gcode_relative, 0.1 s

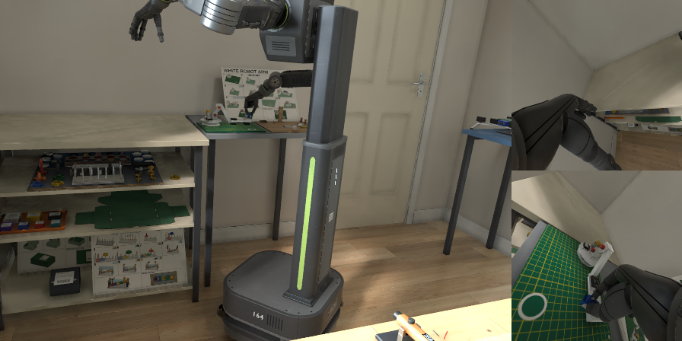R 396 -299 876, 12 -5 -99, 95 31 10, 1, tips 13 30 105, 14 50 105, 6 38 53, -8 36 47, -18 35 43. L 379 402 1196, 0 0 -100, -100 0 0, 81, tips 13 10 103, 18 -89 104, 3 -90 105, -11 -90 102, -24 -88 86. Base. Camera -635 1472 1205, 46 -84 -29, -86 -50 6

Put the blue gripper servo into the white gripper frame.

T1 G91 G1 X4.9 Y0.3 Z0.0 A-0.5 B-0.4 C-5.8 S0.0
